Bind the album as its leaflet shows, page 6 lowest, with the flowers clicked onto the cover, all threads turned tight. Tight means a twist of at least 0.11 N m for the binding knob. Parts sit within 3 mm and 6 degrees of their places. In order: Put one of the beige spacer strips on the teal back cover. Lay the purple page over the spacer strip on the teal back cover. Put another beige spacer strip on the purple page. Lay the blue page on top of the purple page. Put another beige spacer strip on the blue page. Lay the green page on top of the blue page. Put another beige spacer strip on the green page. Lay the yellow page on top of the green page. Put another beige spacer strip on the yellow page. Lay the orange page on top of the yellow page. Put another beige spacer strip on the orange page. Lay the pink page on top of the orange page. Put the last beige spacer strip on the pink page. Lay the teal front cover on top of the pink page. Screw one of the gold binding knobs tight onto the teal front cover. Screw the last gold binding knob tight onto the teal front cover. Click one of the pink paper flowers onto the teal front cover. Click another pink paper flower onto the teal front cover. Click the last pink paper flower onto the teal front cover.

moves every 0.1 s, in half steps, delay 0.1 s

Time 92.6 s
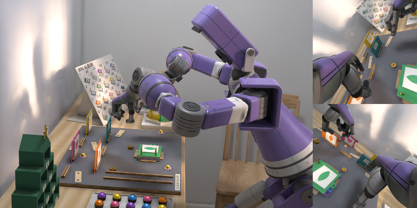C517 R505653734500600499400500498096t515487623i523602625m506607625r490540566e546610810 L478655690496599491575497434018t517476607i517430607m506457574r490459566e531622613

R501448612500496500500 L490518630492470506500e440488631
R501448612501494498500e594500557 L490518630494470507500e451488640
R501448610501494498500e589500545 L490520630494472507500e466492646
R502448606500496500500 L490516630492472506500e483492653
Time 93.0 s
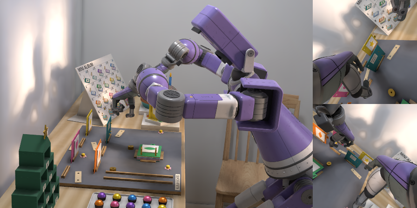C517 R506642758500600499400500494096t515488623i523602625m506607625r490540566e566611825 L476659717495599484587497452018t517476607i517430607m506457574r490459566e519620640

R501452604502496501500 L491518626492472506500e500498662
R500454598502496501500 L490518628492472506500e519498667
R500460585500496500500 L489524617494474507500e536502657
R501466571500496500500 L492548581496482505500
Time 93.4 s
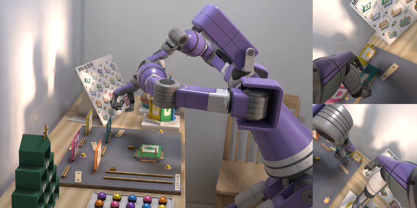C517 R506631781500600500400500491096t515488623i523602625m506607625r490540566e581612830 L474662745495597477596498471018t517476607i517430607m506457574r490459566e518618676

R500470560 L497576543498492501500
R499476548502498501500 L496586514
R500482537 L497578503
R500490523 L498564499501500502500
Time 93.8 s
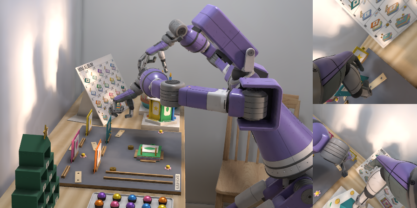C517 R506624794500600499401500489096t515488623i523602625m506607625r490540566e586612832 L473676757495596474598499480018t517476607i517430607m506457574r490459566e524625693

L501550498
R500500500 L501528498
hold
hold
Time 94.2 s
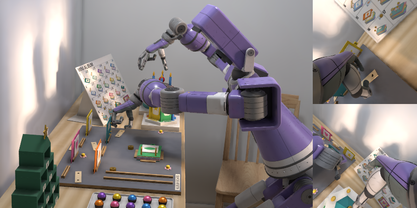C517 R506623797500600500401500489096t515488623i523602625m506607625r490540566e587613832 L473686757494596474598500480018t517476607i517430607m506457574r490459566e525632693

hold
L501508498501500498500
L501516498
L501520498
L500520500
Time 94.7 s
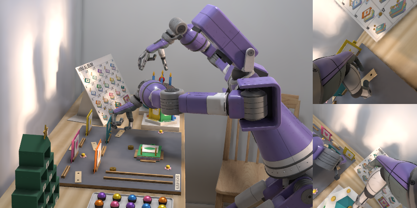C517 R506623797500600500401500489096t515488623i523602625m506607625r490540566e587613832 L473688757495597475598499480018t517476607i517430607m506457574r490459566e525633693

L500520500
L500514500
hold
Li500500501e502510501
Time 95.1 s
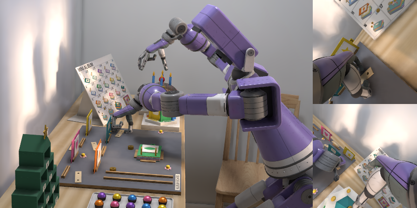C517 R506623797500600500401500489096t515488623i523602625m506607625r490540566e587613832 L473692757495597475598500480017t517476607i517430607m506457574r490459566e526635693

L500504500
hold
Lt500497500i500502501
Lt500495500i500504501
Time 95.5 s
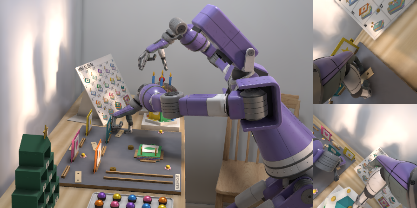C517 R506623797500600500401500489096t515488623i523602625m506607625r490540566e587612832 L473692757495597475598500480017t517476606i517430607m506457574r490459566e526636693

hold
Li500504501
L502506499t500498500i500504501
Li500504501
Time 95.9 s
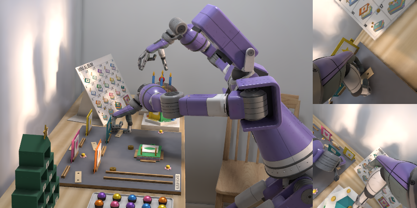C517 R506623797500600500401500489096t515488623i523602625m506607625r490540566e587612832 L472692757495597475598500480011t517471606i517434607m506457574r490459566e526636693

Lt500498500i500504501
Lt500497500i500504501
Lt500498500i500502501
Lt501498498i501503499m500500499r500500499
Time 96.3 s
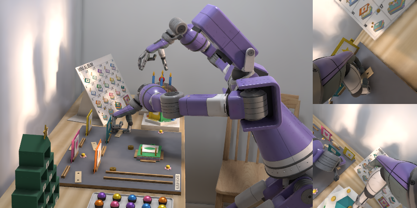C517 R506623797500600500401500489096t515488623i523602625m506607625r490540566e587612832 L472692757495597475598500480008t517470607i518437608m506457574r490459566e526636693

Lt501495497i501506497m500500497r500500497
Lt501492496i502509496
L502502501m500500497r500500497
L502488501t501491496m500500497r500500497
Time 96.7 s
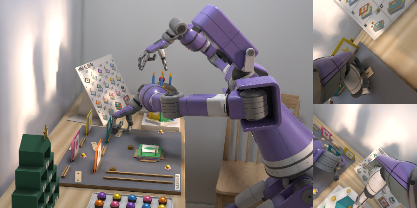C517 R506623797500600500401500489096t515488623i523602625m506607625r490540566e587612832 L472692757495597475598500480008t517470606i518437607m506457572r490459563e526636693

L500468500m500500497
L498442499t500494497i500506497m500500497r500500497
R499502496500498500500 L501420498t500496498i500504498m500500497
R498512477500496500500 L503402497500502500500m500500497r500499497
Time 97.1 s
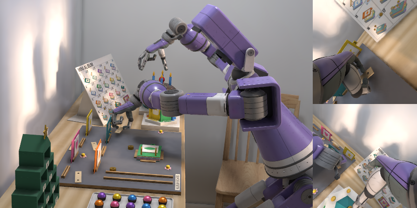C517 R506623797500600500401500489096t515488623i523602625m506607625r490540566e587613832 L472685757495597475598500480008t518470607i518437607m506457568r490459560e525633692

R494524453501494498500 L505396489500506500500m500500497e485442477
R494532432501492498500 L519416462501522498500m500499498e470446428
R491538419500490500500 L533442432501538498500t500495498i501505498m500499498r500499499e462464380
R490546406500488500500 L544472406501550498500t500494497i501506497e467490348
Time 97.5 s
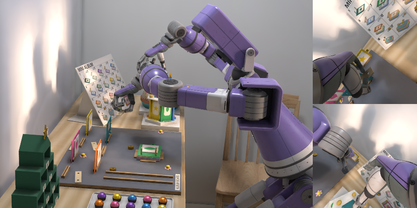C517 R505627788500600500401500484096t515488623i523602625m506607625r490540566e584612831 L474665754493597476596500472008t518470607i518437607m506456564r490458557e521622685

R489550397500486500500 L551496396501558496500t500493497i501507497m500499499r500499499e483510336
R489552395500486500500 L553514390501560496500t500492496i501508496e502520335
R489550397499486502500 L552516392501560496500t501491496i502509496
R491548404499488502500 L555518391501562496500
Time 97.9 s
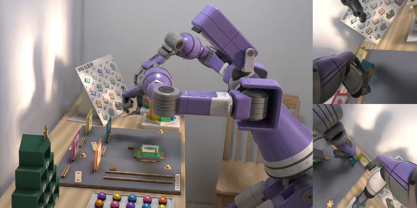C517 R503638767500600501403501475096t515488623i523602625m506607625r490540566e573612828 L484662732485597481577500437008t517470607i518437607m506455563r490457556e517622651

R491542412498490499500e440498469 L555520391501562496500
R492536423498490499500e446496469 L555520391501562496500
R494530438500492500500 L552518394500560494500
R495526449500494500500 L548514401501556496500
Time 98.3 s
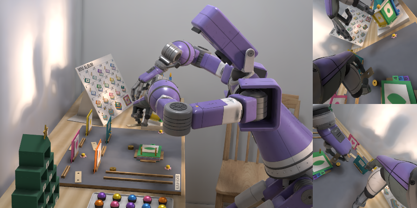C517 R501647748500600500406500467096t515488623i523602625m506607625r490540566e560612821 L496666709479597490541499409008t518470607i519437608m506455563r490457556e528627619

R496520460500494500500 L543516410501550496500
R498512477 L535518426501542496500e565498437
L529522438501536496500
L519528460501524498500
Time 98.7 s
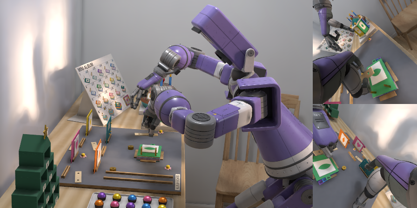C517 R500651739500600500407500463096t515488623i523602625m506607625r490540566e553613817 L505669690478598498505499400008t518470607i519437607m506455563r490457556e544627600

R500500500 L510536480t500493496i500507497
L502528494t500496497i500504498m500500499r500499499
Lt500496498
L500502500m500500501
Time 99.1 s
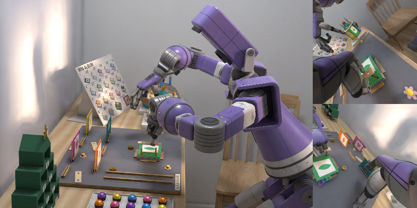C517 R500652739500600500407500463096t515488623i523602625m506607625r490540566e553613817 L508675685479598501495500400009t518470607i518437608m506455563r490457556e549629596

Lr500501501
L500500500500502500500
L498506499501506498500
L499514498501510498500
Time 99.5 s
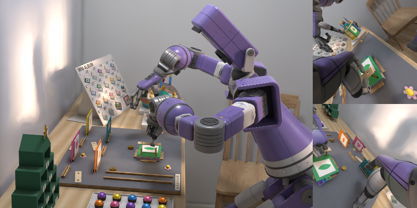C517 R500651739500600500407500463096t515488623i523602625m506607625r490540566e553613817 L508675685479598501494500400009t518470607i518437608m506455564r490457556e549629596

L499516498501508498500
L498514499
L500512500
L500512500
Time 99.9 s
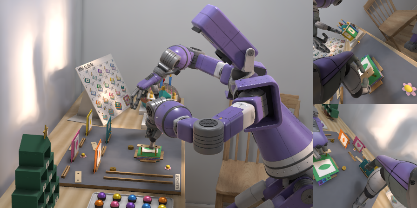C517 R500651739500600500407500463096t515488623i523602625m506607625r490540566e553613817 L507678685480598503489500401009t518470607i518437608m506455564r490457556e549631596

L500514500
L500514500
L500510500
hold
